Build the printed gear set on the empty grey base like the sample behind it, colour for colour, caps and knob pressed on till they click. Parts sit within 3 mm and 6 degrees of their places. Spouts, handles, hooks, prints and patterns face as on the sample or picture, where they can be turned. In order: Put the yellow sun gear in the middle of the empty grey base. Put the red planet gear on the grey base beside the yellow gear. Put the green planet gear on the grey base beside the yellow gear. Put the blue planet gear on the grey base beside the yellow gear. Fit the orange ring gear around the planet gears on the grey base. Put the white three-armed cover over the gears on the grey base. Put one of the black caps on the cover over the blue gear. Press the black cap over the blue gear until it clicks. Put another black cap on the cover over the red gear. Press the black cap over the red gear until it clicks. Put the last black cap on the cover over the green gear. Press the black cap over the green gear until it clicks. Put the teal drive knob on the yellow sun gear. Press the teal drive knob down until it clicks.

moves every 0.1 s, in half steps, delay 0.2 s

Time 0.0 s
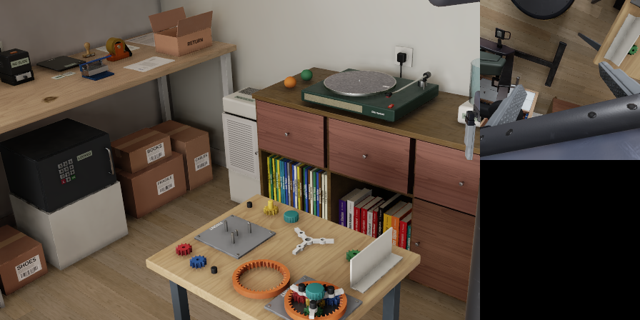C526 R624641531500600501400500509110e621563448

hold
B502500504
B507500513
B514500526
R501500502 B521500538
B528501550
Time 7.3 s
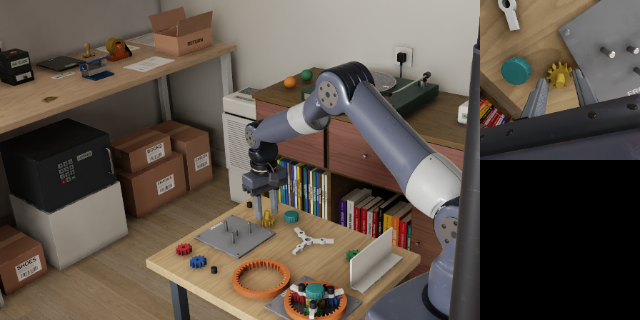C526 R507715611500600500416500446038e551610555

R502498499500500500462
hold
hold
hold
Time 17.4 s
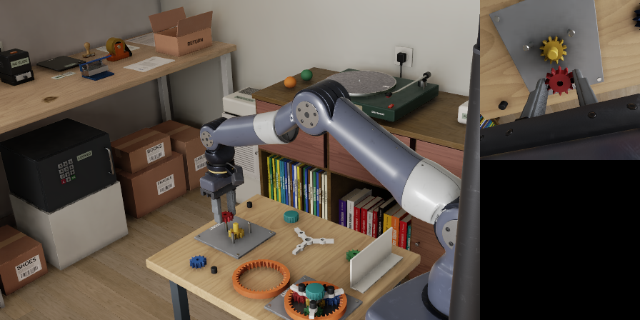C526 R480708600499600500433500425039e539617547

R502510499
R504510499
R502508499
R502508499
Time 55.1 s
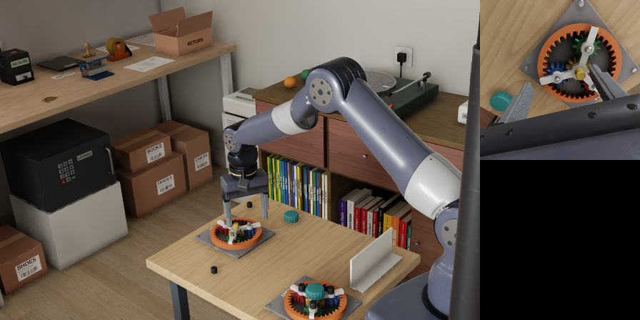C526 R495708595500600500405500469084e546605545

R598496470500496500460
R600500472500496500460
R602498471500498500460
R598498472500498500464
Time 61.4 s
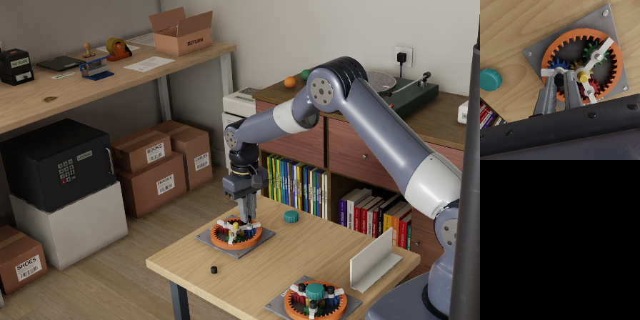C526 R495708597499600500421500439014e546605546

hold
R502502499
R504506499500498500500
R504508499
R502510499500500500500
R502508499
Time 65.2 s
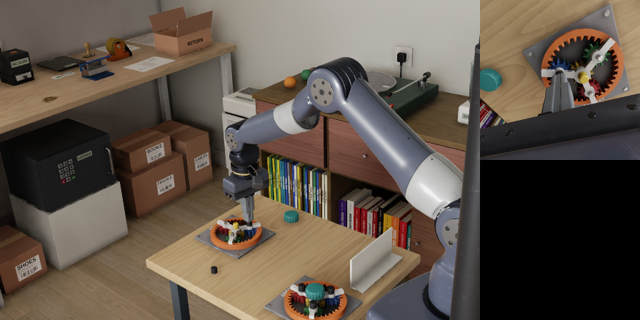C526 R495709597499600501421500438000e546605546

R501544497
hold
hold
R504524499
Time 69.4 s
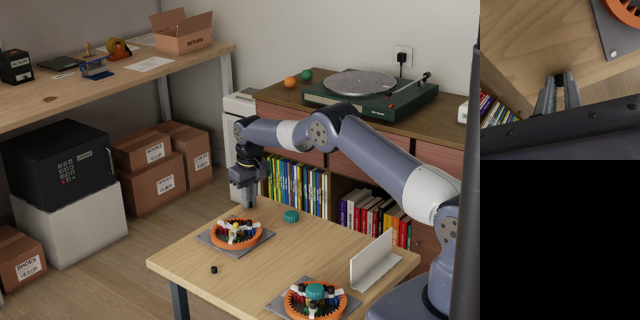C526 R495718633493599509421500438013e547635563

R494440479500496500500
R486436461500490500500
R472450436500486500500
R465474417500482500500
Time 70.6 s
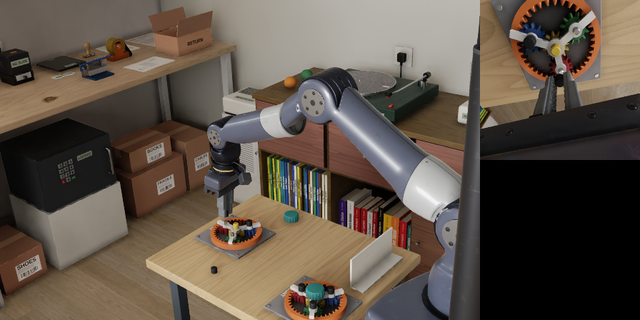C526 R480707600491599507440500420013e541610546

hold
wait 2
R502502499
R502506499
R502508499
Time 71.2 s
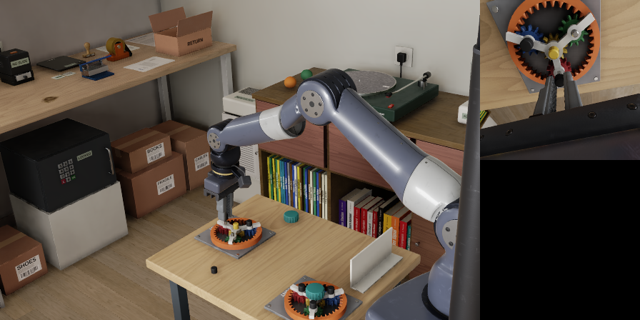C526 R480708600491599507440500420013e541611546

R503508501
R504508500
R504508499
R502506499
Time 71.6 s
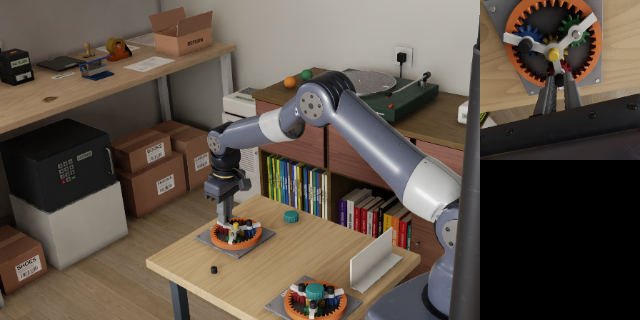C526 R480710600491599507440500420013e541612546

hold
hold
R502500499500500500510
R502500499500500500509
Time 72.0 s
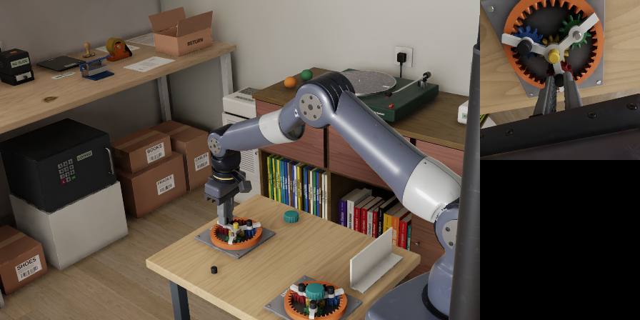C526 R480711600491599507440500420013e540612546

R502498499
hold
R504496499
R504488499496500495500
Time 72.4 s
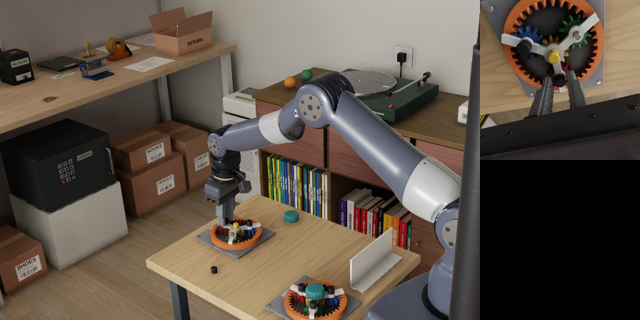C526 R480711600492599507440500420022e540613546

R504478499492500490500
R502478499491500488500
R502484499493500492500
R502490499
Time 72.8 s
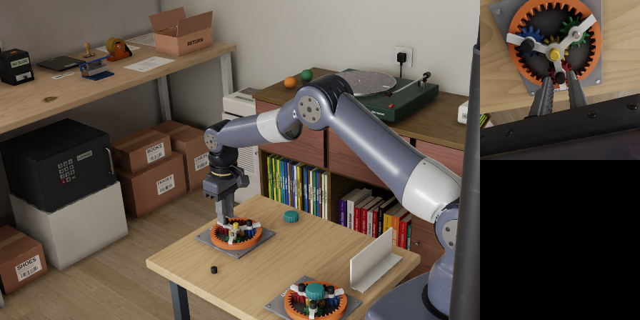C526 R480708600496600503440500420022e540614547

R502496499
hold
R502498499500500500478
R502498499
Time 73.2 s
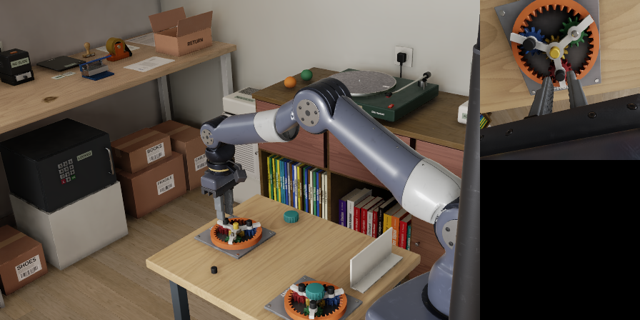C526 R480707600499600501440500420022e539616547

hold
hold
hold
R502506499
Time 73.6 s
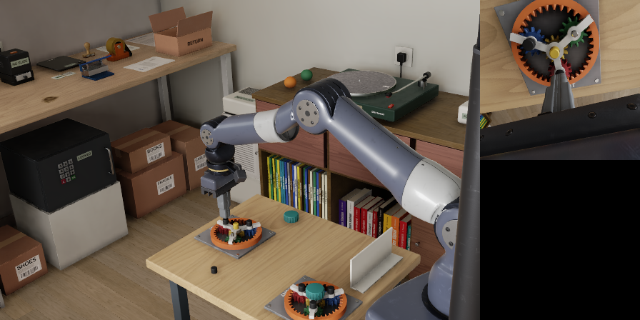C526 R480707600499600501440500420000e539616547

R502512499
R502516499
R502516499
R504522499
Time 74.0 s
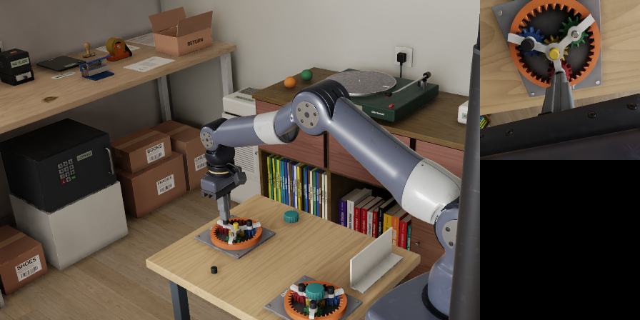C526 R480709600499600501440500420000e539617547

R504530499
R504536499
R504542499
R504544499
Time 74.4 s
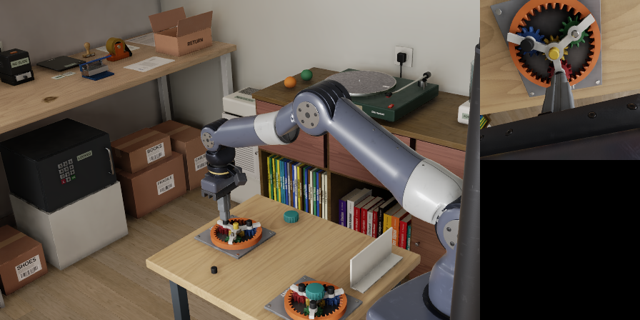C526 R480709600498600501440500420000e538617548

hold
hold
R504524499
R503504497
R501484480
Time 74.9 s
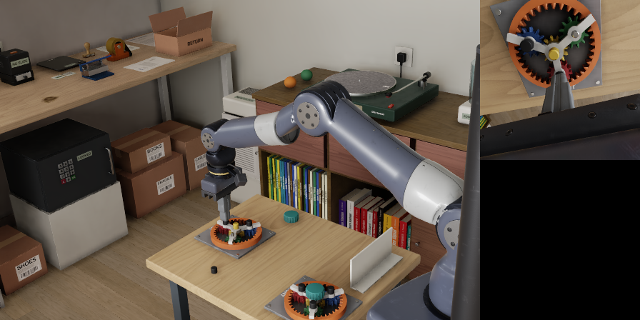C526 R480709600498600501440500420000e538617548

R497466458500498500534
R492466433
R492486414500500500500
R489498402
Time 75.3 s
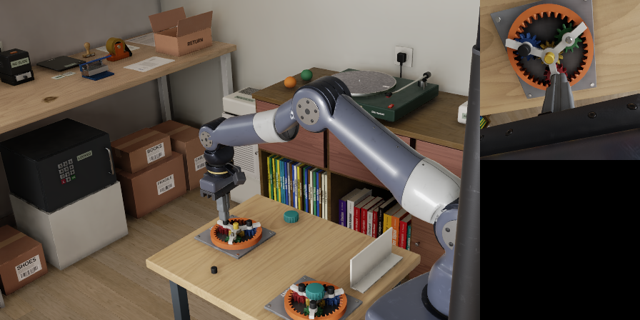C526 R480707597499600500440500420000e539613545

R489500400
R490500403
R491504407
R493516422
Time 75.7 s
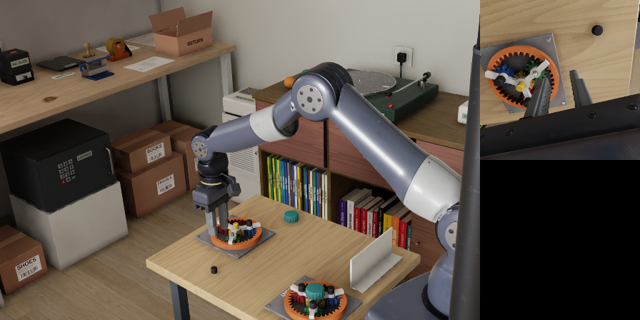C526 R477705576499600501440500420034e538603534

R493528441
R496530467
R501524487
R503512497
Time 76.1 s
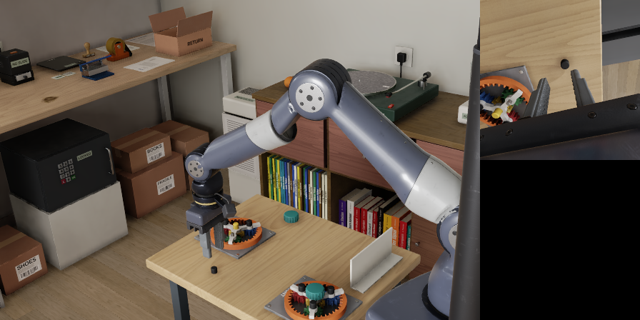C526 R474708559499600501440500420034e536600526

R502504499
hold
hold
R502512499
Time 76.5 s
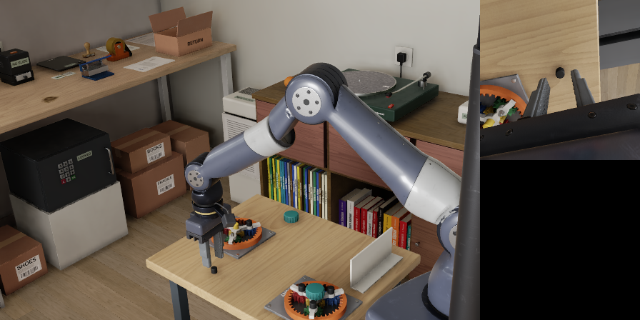C526 R474712557499600500440500420034e534601526

R502528499
R502530499
R504524500
R504512500
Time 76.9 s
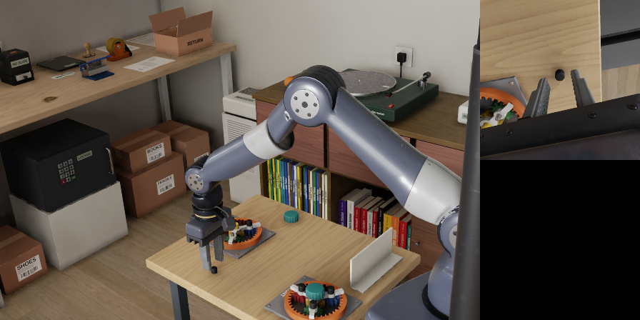C526 R474715557499600500440500420034e533603527

hold
hold
R502498499500502500466
hold
R502498499500500500500
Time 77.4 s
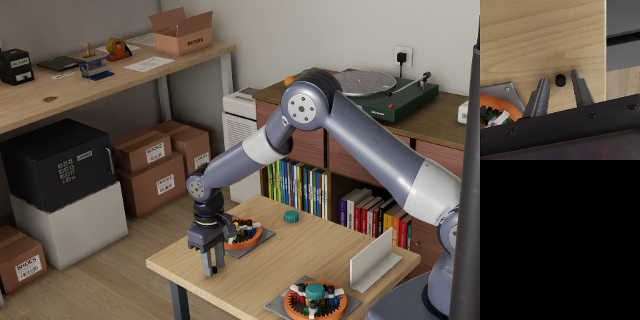C526 R474718557499600500440500420034e532605527

hold
hold
hold
hold
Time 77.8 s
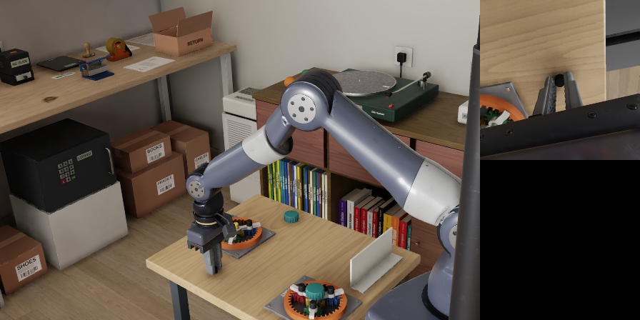C526 R474718557499600500440500420014e532605527

hold
R502482499
R503462503
R507446514
R514440527
R522450547
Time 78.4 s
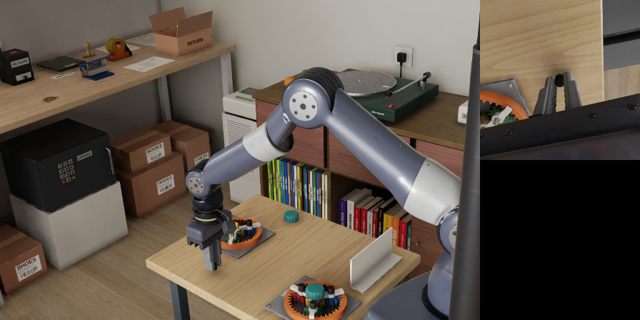C526 R474715557499600500440500420014e534603527

R527466569
R532482580
R534494581
R529504573
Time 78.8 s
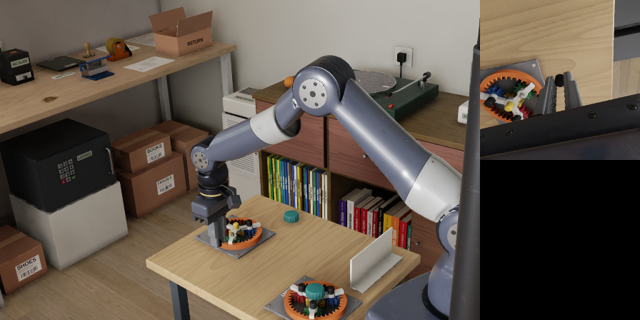C526 R478705568499600500440500420014e539599530

R523512558
R514516533
R507516514
R505510502
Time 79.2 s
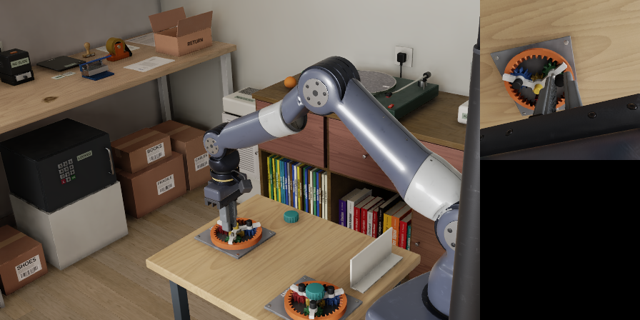C526 R484705583499600500440500420014e541603538

hold
hold
R502498499
hold
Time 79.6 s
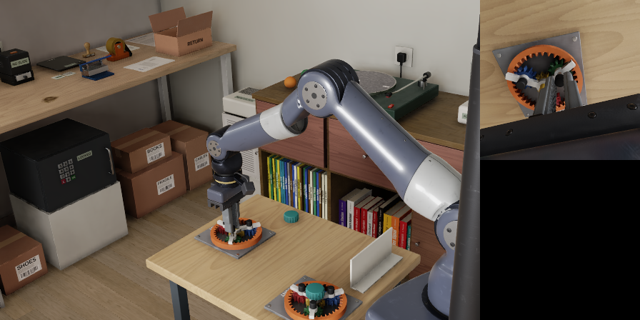C526 R485708585499600500440500420014e541604540

R502502499
R502506499
R502508499
R502508499
R502508499
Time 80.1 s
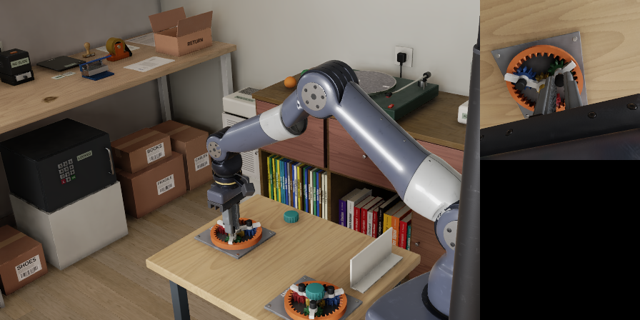C526 R485709585499600500440500420014e541605540

R502508499
R502504499
hold
hold
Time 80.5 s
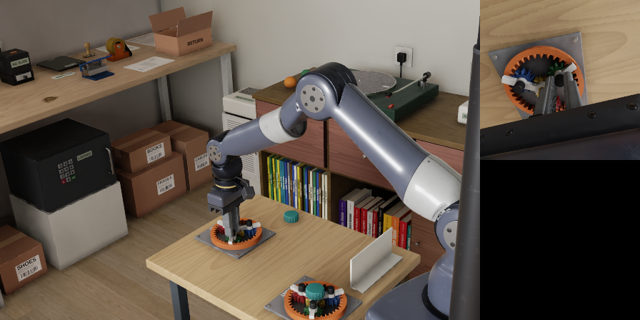C526 R485711585499600500440500420014e540606540

R502498499
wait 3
R502498499500500500510
R502498499500500500508
hold
hold
R502494499
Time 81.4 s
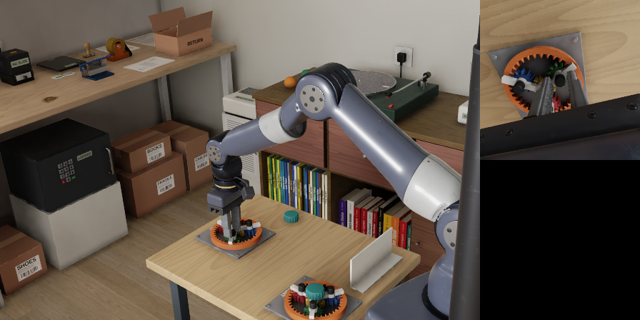C526 R485711585500600500440500420022e540606540

R502486499
R502480499
R504480499
R504486499
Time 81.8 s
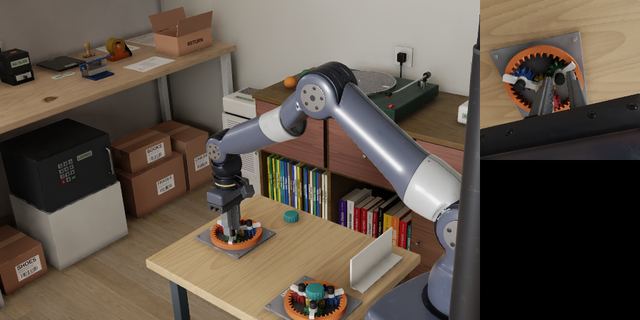C526 R485709585500600500440500420022e541605540

hold
R502496499
R502496499500500500478
hold
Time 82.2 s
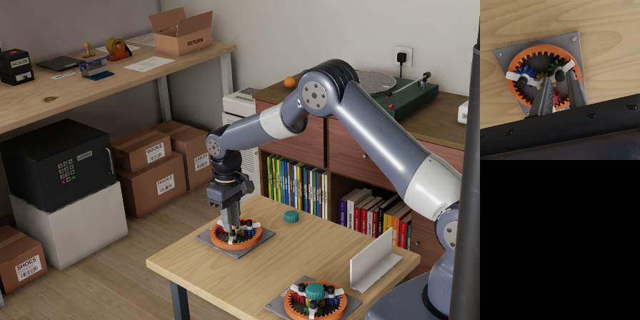C526 R485707585500600500440500420022e541604540

hold
hold
R502500499
R502506499
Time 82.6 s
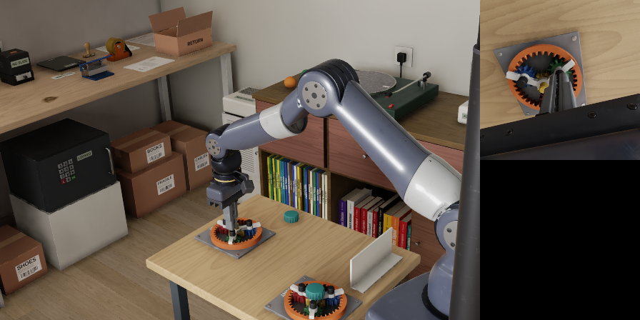C526 R485707585500600500440500420000e541604540

R502512499
R502516499
R504518499
R504524499
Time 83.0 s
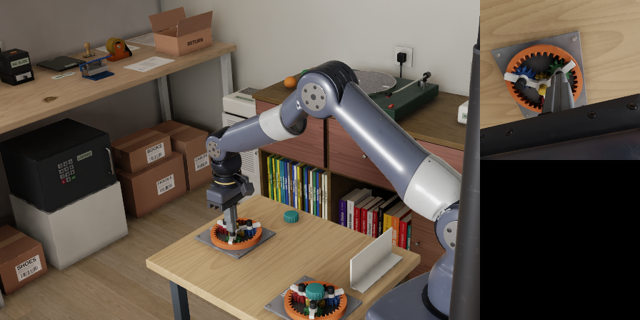C526 R485709585500600500440500420000e541605540

R504532499
R504540499
R504546499
R504546499
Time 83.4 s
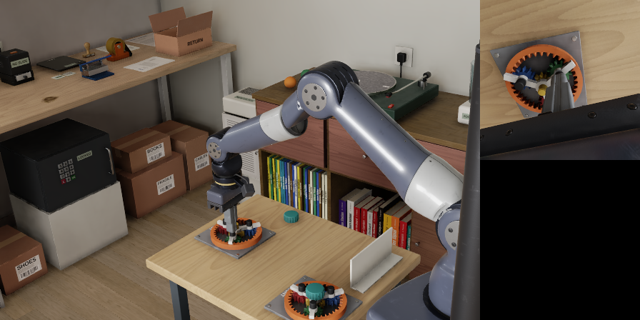C526 R485709585499600501440500420000e541605540

hold
hold
R504526499
R507506502
R519484510
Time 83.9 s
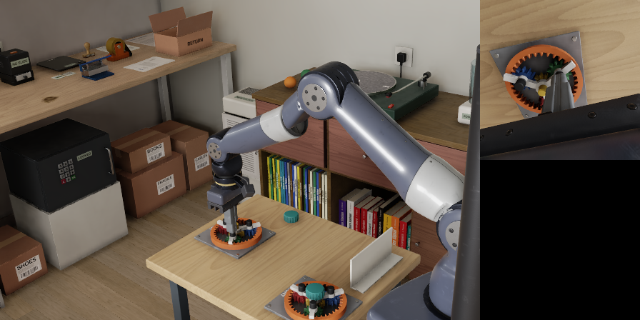C526 R485709585499600501440500420000e540606540

R537466525500500500540
R558468543501498502540
R576488555501498502540
R584498561500500500540
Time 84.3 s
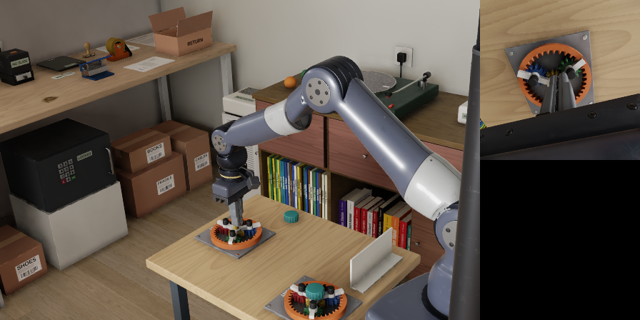C526 R490705589499600500440500420006e543603541

R587498562500500500537
R585500563
R582502560
R572512552
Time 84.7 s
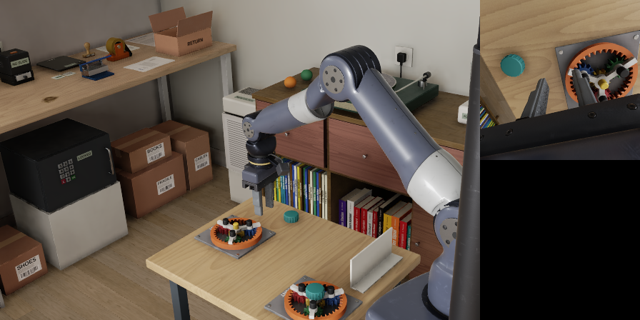C526 R508705602499600500441499420042e553600547

R556520541500498500500
R534524524
R514524510
R504514500
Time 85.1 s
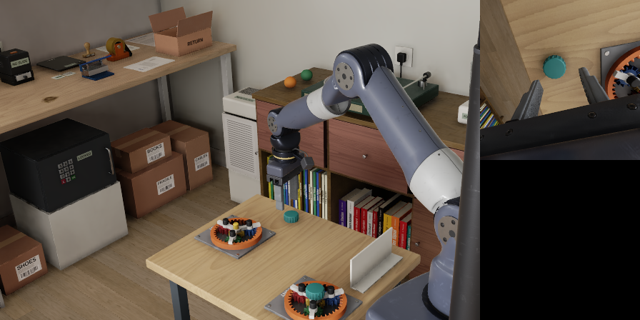C526 R522708613499600500441499419056e560601554

hold
hold
hold
R502512499
R502522499500498500500
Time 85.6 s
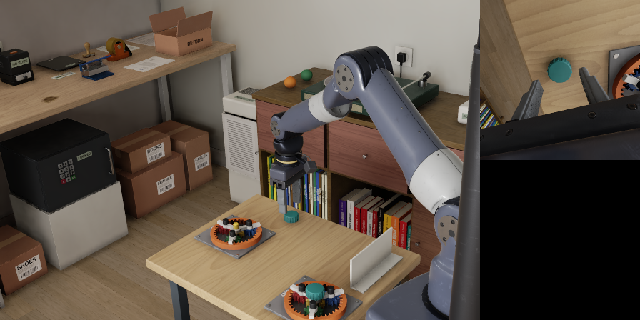C526 R523711614499600500441499419056e560603555

R502526499
R500522500
R501520497
R501516497
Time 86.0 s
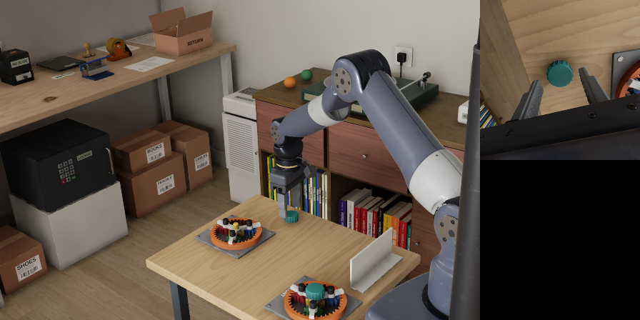C526 R523714614499600500442499419056e559605557

hold
hold
R500498500500500500460
R502500499500500500460
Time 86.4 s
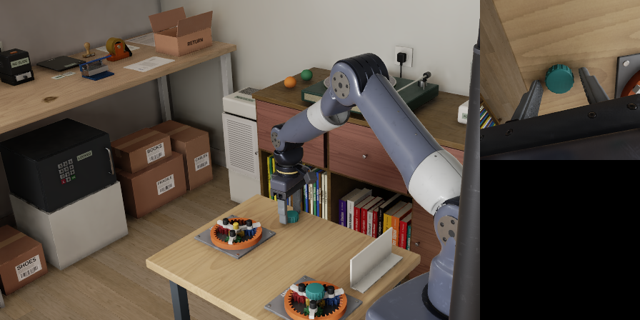C526 R523718614499600500442499419056e559607558

R502500499500500500460
R502498499500500500460
R502498499500500500462
hold
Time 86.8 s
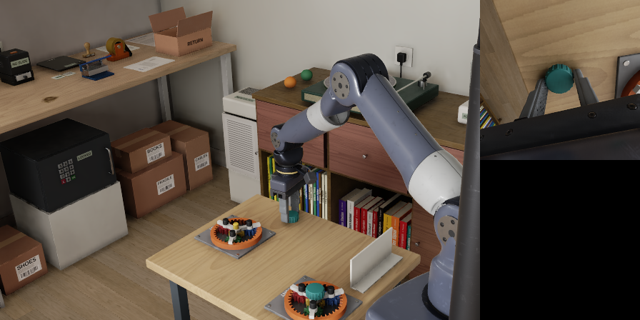C526 R522718614499600500442499419038e559607558

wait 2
R499476498
R494454496
R480438486500502500500
R459438477500504500500
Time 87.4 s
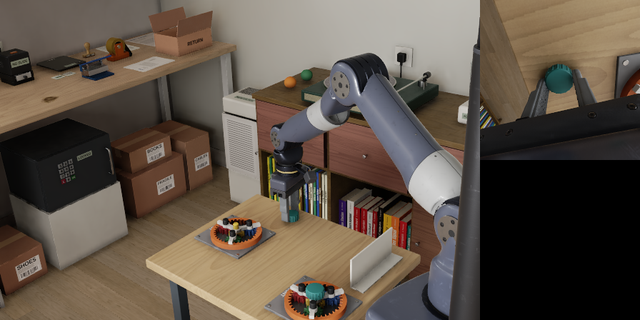C526 R522716614499600500442499419037e559606557

R436454464500506500500
R417476454500508500500
R409492450500508500500
R409498450500508500500
